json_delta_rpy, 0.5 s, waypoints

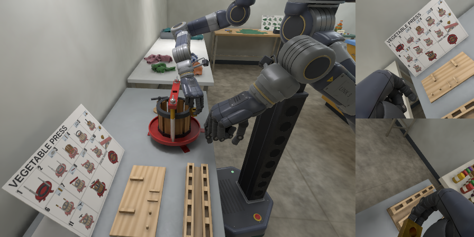R 336 39 246, 0 0 -100, -21 98 0, 25, tips 14 26 124, 23 67 125, 6 67 125, -10 43 56, -22 42 51. L 364 381 363, 0 -1 -100, -97 26 0, 30, tips 15 -16 124, 15 -78 125, 6 -44 74, -10 -40 66, -21 -39 59. Base. Camera 548 718 666, -17 -82 -55, -98 19 1

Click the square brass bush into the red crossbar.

{"right": {"position": {"x": 15.7, "y": -78.8, "z": 56.2}, "rotation": {"roll": -0.4, "pitch": 0.3, "yaw": 34.7}, "grip": 0.11, "thumb": {"thumb_x": 3.9, "thumb_y": 38.6, "thumb_z": -17.8}, "index": {"index_x": -2.0, "index_y": -21.0, "index_z": -7.9}, "middle": {"middle_x": -1.2, "middle_y": -20.2, "middle_z": -9.3}, "ring": {"ring_x": -0.1, "ring_y": 0.3, "ring_z": -0.3}, "little": {"little_x": 0.7, "little_y": -0.8, "little_z": -0.1}}, "left": {"position": {"x": -0.1, "y": -0.3, "z": 0.1}, "thumb": {"thumb_x": 0.0, "thumb_y": 0.1, "thumb_z": 0.0}, "index": {"index_x": -0.1, "index_y": 0.3, "index_z": 0.0}, "middle": {"middle_x": 0.0, "middle_y": 0.3, "middle_z": 0.0}, "ring": {"ring_x": -0.1, "ring_y": 0.0, "ring_z": -0.1}, "little": {"little_x": 0.4, "little_y": -0.6, "little_z": 0.7}}, "base": {"forward": 0.1, "left": 0.0, "turn_left": 0.0}}
